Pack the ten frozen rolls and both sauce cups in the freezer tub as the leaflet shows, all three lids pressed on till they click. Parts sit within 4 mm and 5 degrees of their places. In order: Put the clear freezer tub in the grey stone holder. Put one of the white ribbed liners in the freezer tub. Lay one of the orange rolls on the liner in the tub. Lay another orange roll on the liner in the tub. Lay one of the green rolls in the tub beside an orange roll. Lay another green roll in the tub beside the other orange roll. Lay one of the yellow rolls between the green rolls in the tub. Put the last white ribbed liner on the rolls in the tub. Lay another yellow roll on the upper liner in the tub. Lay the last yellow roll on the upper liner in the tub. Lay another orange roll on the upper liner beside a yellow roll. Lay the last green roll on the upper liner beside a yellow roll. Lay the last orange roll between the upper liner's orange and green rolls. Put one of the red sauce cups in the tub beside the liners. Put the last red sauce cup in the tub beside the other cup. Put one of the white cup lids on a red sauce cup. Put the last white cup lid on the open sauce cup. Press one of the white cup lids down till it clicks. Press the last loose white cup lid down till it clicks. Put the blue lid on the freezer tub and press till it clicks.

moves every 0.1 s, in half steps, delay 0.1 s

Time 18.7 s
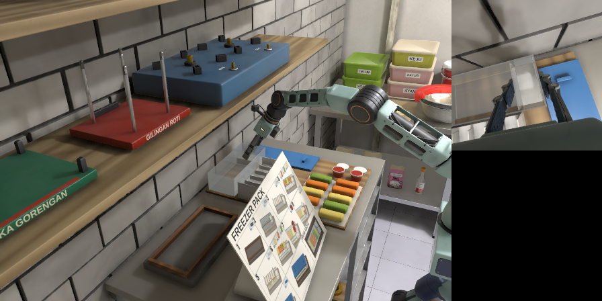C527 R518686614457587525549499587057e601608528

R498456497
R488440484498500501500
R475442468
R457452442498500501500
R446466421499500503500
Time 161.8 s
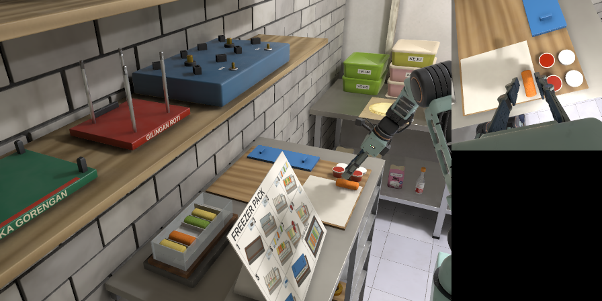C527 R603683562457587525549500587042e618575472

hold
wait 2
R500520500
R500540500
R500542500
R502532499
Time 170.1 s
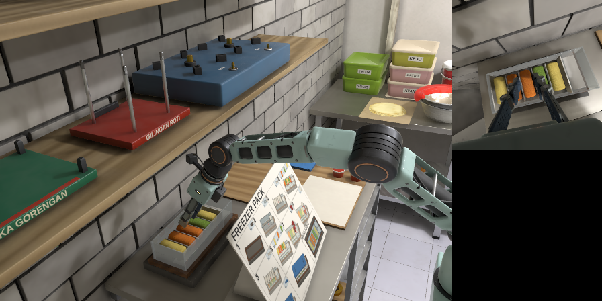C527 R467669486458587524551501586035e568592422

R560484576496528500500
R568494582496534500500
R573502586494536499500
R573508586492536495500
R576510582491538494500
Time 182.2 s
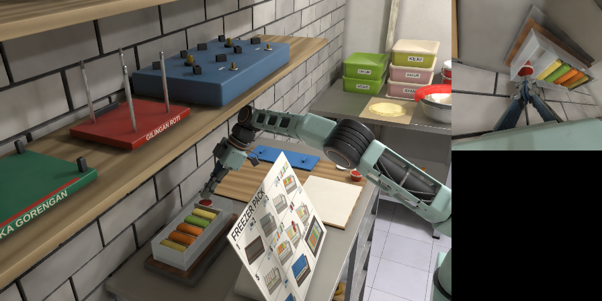C527 R477672518445582484528501404000e567604458

R495518496
R496518498
R499514498
R499510498
R500510500
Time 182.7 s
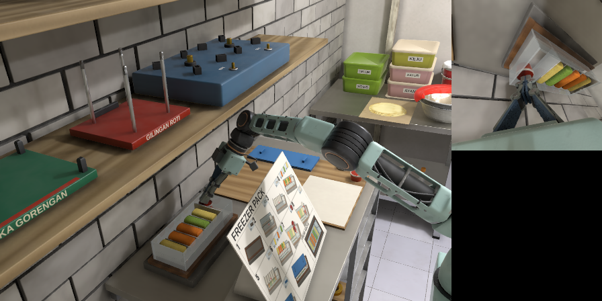C527 R476675517445582484528501404000e566605458

hold
hold
R501510502
hold
R502510503
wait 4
R502498503
R502484503
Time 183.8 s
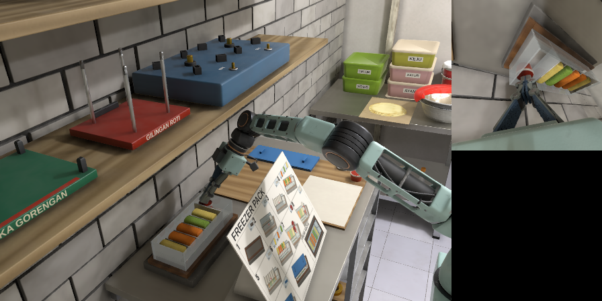C527 R476675517444582484528501404000e566605459

R501472502
R502472499
R500486500
R500496500500500500540
R500500500500500500540
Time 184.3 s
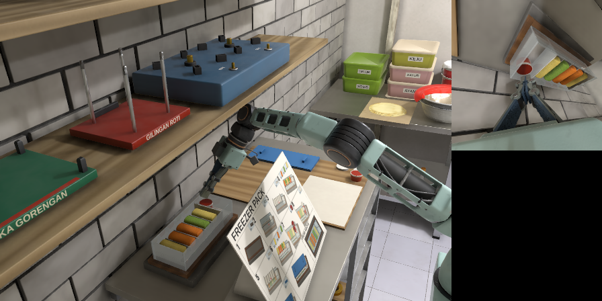C527 R476670518445582484528501404000e567604459

R500500500500500500540
R500502500500500500540
R500502500500500500537
hold
hold
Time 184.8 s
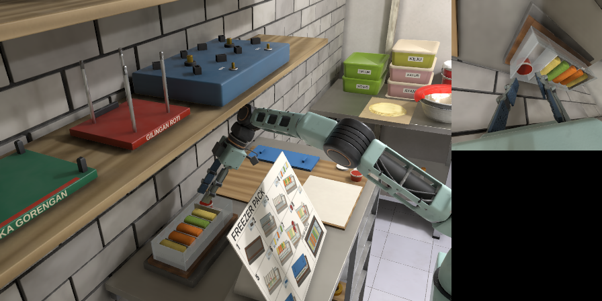C527 R476670518445582484528501404053e567604459

R500500500
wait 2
R510484505500502500500
R526470512500504500500
R557470526500506500500e519468493
R581482539500508500500
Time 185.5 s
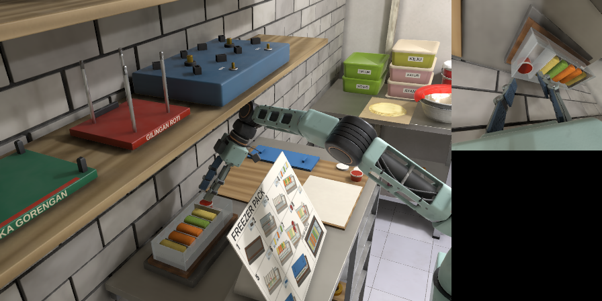C527 R479667519445582485527501404055e568601458

R596494543500510500500
R603502544499510498500
R603508544499510498500
R604510545499512498500e528476506
R603510544499512498500
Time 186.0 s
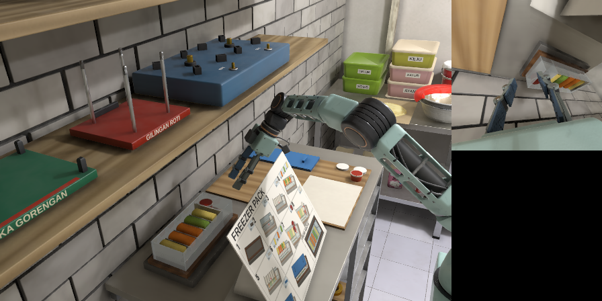C527 R504666530443582490518501402055e577591458

R604512541499512498500
R602512542499510498500
R605514543499510498500
R604512541499510498500
R603512539501512497500e523494521
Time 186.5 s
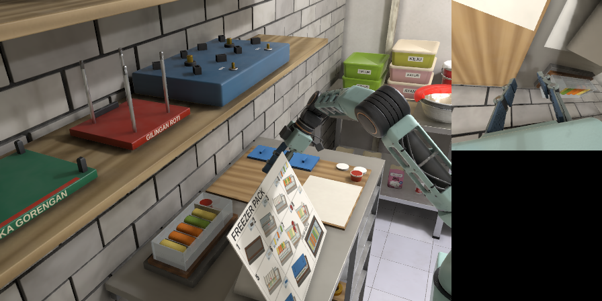C527 R532669542442582496507500400055e585586462

R603512539501512497500e519498523
R601512540500510500500e523502528
R604512541500510500500
R603514539499512498500
R603512539499512498500
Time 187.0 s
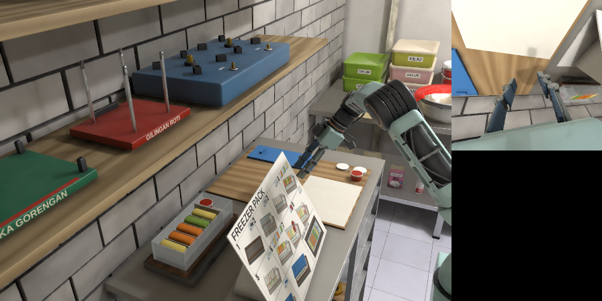C527 R561673553442582502497501400055e592585469

R602514542500512500500
R602514542500512500500
R603514539499512498500e528520544
R603512539499510498500e529522546
R601514540500510500500e536522546
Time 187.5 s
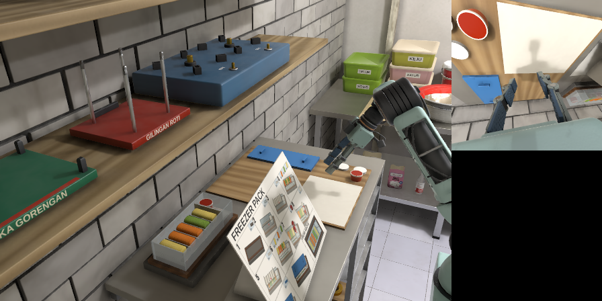C527 R589676564443582508485500401055e601588481

R598514540500512500500e539524544
R588514534500512500500
R565514525
R541512517502504499500
R520510509
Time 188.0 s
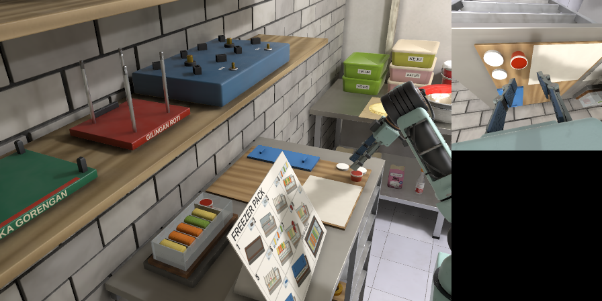C527 R613680574444582513477499403055e611595492

R508504502
hold
hold
hold
hold
hold
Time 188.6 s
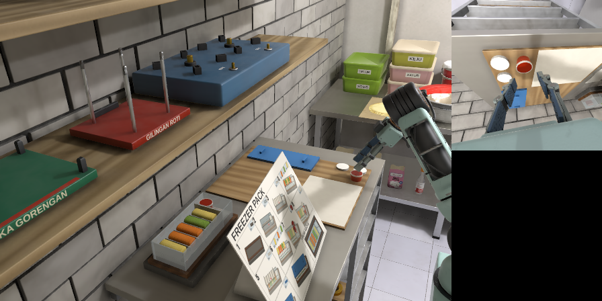C527 R616681575444582514476500403055e612595493

R498518501
R497534502498502501500
R497538502
R500528500
R500516500
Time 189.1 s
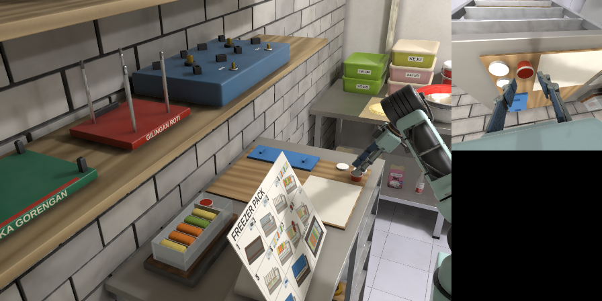C527 R616687575444582514475499403055e612598495

hold
hold
R500500500502500499460
R500500500500500500460
R500500500500500500460
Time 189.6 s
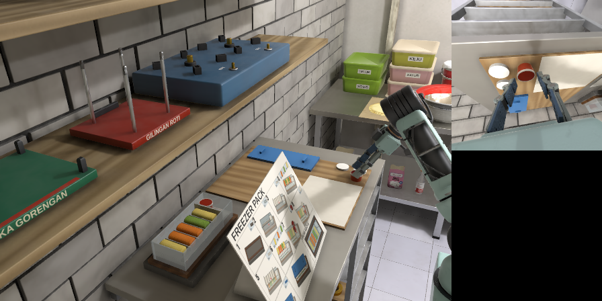C527 R616689575444582515475500403050e612598495

R502500499500500500460
R500500500500500500490
R500500500500500500490
R500500500500500500490
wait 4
R500482500
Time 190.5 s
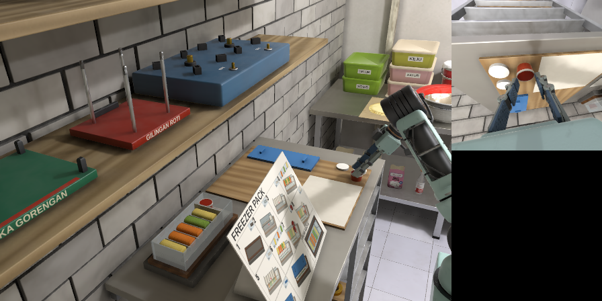C527 R616688575444582514475500403042e612598495

R497462499e495488489
R484448493500498500500
R465450486500494500500
R439460475500492500500
R417470462500490500500
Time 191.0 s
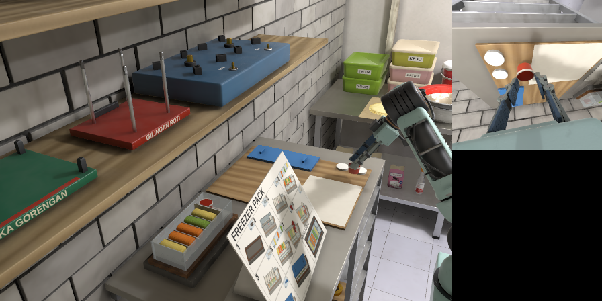C527 R611678573444582513477500403042e611594491

R405478458498488501500
R405480458497488499500e462480458
R404482461498488501500e462484458
R402480460500488500500
R404482461500486500500
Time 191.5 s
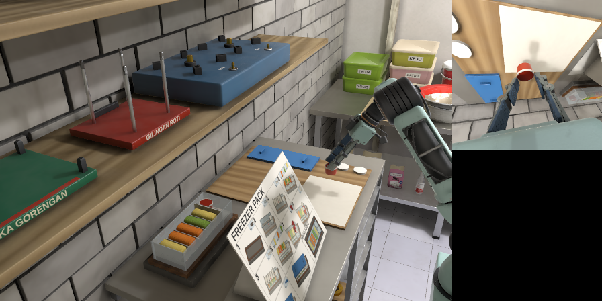C527 R585672562443582507488499401042e601587479

R404482461498486501500
R403484462498488504500
R404482464499488503500
R403484462499488503500
R403486462498488501500e470504474
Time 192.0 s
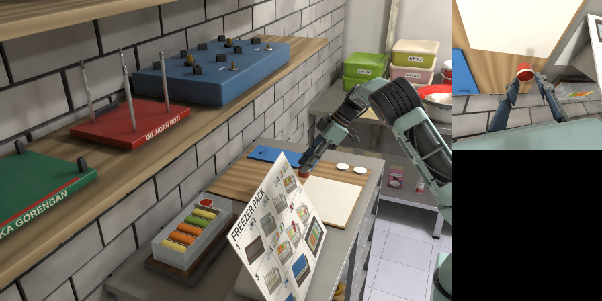C527 R559667551442582499500499400042e594584469

R400486461498486501500
R400486461499486503500
R405486463499488503500
R404486461499488503500
R403488459499488503500
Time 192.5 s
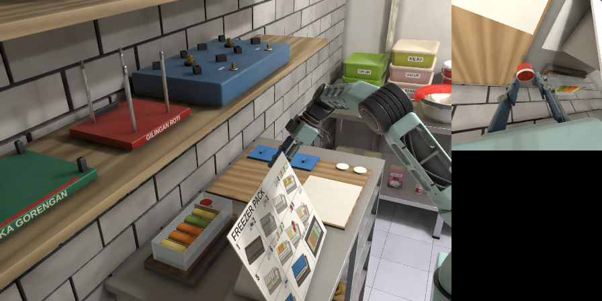C527 R532663540442581491512497401042e587585463

R403488459499490503500
R406490455500490504500e469516481
R407492450502490503500
R412494442501490502500
R418492438503492501500
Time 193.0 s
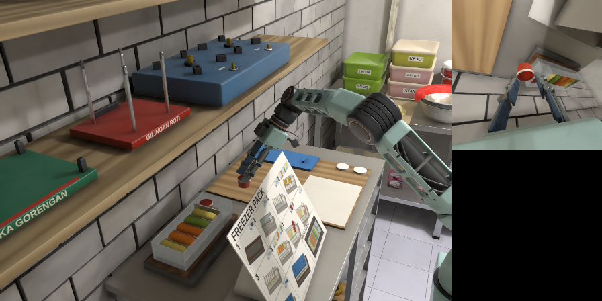C527 R506661528442580485522498403042e579589459

R426496438504494500500
R434500437503496498500
R454508453503498498500
R475512471502498499500
R490508488
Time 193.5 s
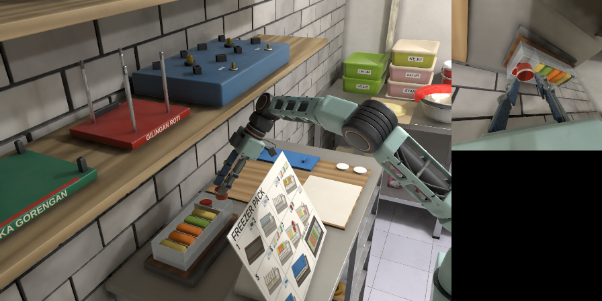C527 R489661513444582485527500404042e574590451

R495504496
hold
hold
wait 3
R499512498
R499526498e489510498
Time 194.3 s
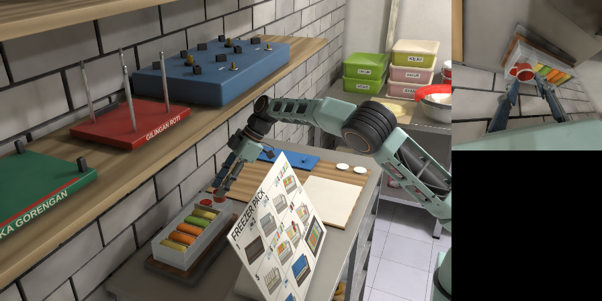C527 R488662512444581484527500404042e574590450

R499536498
R502536499
R502528499
R500520500
R500512500
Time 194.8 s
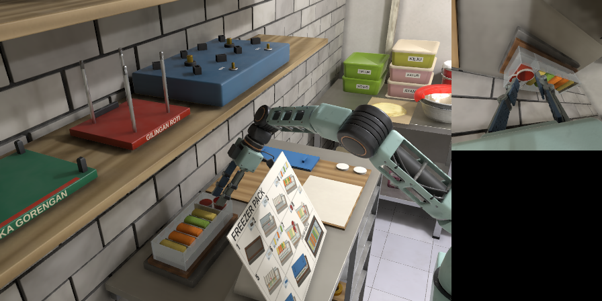C527 R488670511444581484527500404042e572593450

hold
hold
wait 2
R500500500500500500510
R500500500500500500506
hold
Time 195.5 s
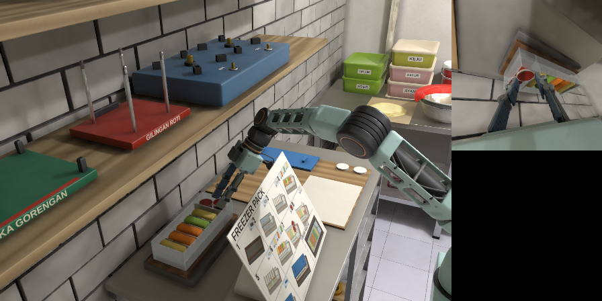C527 R488672511444581484527500404043e571593450

hold
hold
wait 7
R505482504
R512466511499500498500
R533466534501504497500
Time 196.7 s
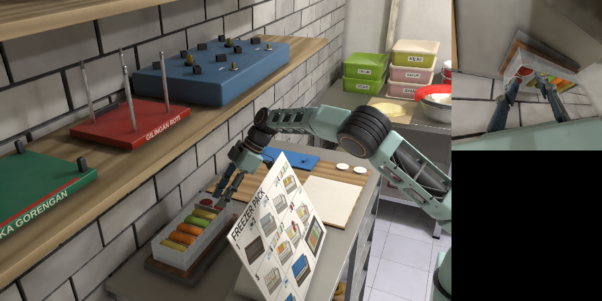C527 R488670512444581484527500404048e572593450

R552480557500506496511
R571492571500508496500
R580502575500508496500e514502534
R584506570500510496500e513504532
R588510568500512496500e516500530
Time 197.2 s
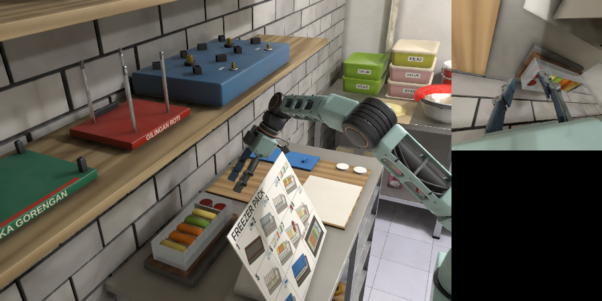C527 R504666527446583487521499402059e576591457

R589512567500512496500
R592514563501512494500
R592516563501512494500
R591512561501510494500
R592514563500510496500
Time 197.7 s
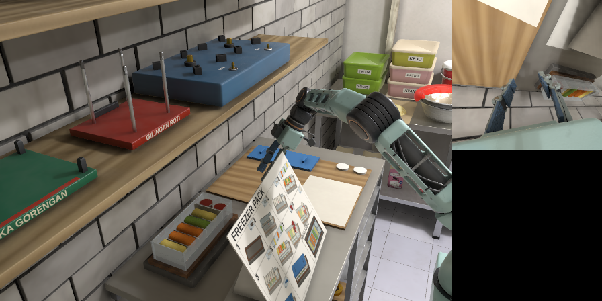C527 R528669544448585493510499401059e582591465

R592514563501512497500e516512537
R593516562502512496500
R591516558501512494500
R591514561500512496500
R592514563500512496500
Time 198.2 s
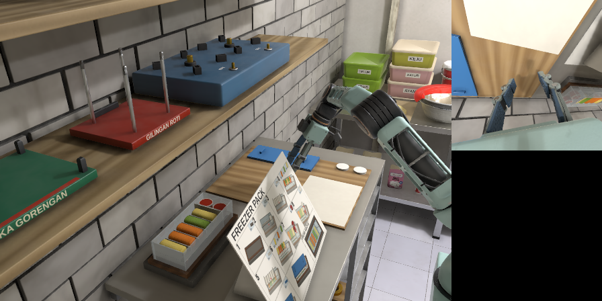C527 R553673561451587499499499400059e588594476

R591516561501512494500
R593514562502512496500e529526546
R592514560501512497500
R592516560500512496500
R591516561500512496500
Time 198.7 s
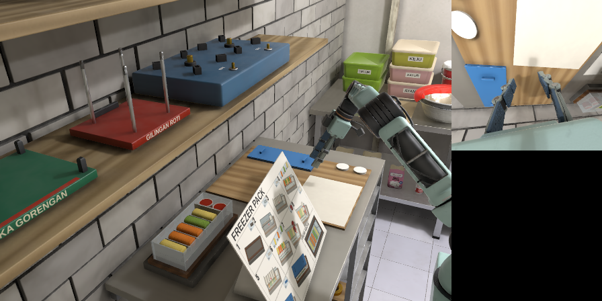C527 R578677578454589504488499401059e597600490

R591516561502512496500
R587516559502512496500
R578516552501512497500
R558516539501508497500
R538514526502504499500
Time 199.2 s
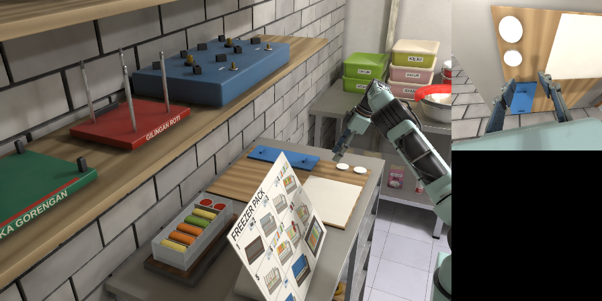C527 R602681594458591509478499403059e611610503

R517508513
R508504505502502499500
R501500502
hold
hold
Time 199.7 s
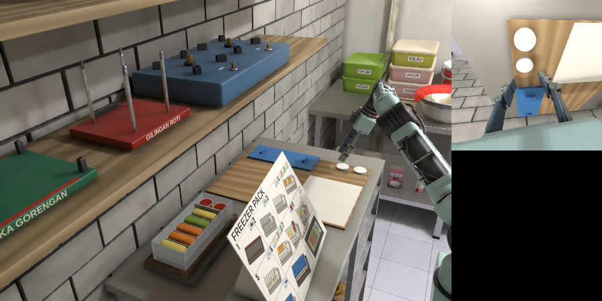C527 R608683598459591510475500403059e615614506

hold
hold
R502514499e493510504
R502528499
R500538500
R500538500
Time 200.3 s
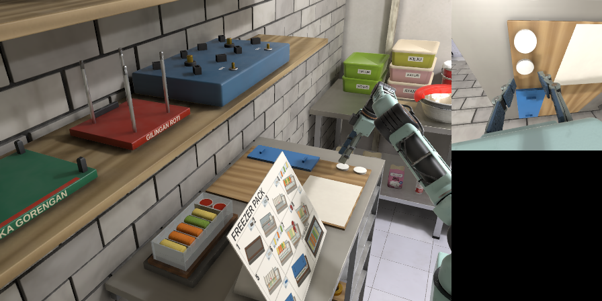C527 R608686598460591510475500403059e614615506

R499534498
R499522498
R500510500
R500504500
hold
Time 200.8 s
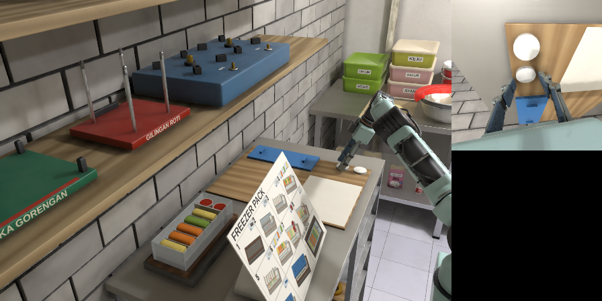C527 R608693598459591510475500403059e613617507

hold
hold
R501500502500500500460
R500500500500500500460
R500500500498500501460
R500500500500500500460
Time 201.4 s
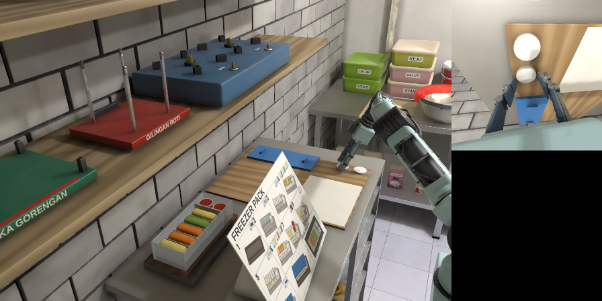C527 R608693598460591510475500403052e613617507

R502500499500500500490
R499500498500500500490
R500500500500500500490
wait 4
R500480500
R497458499
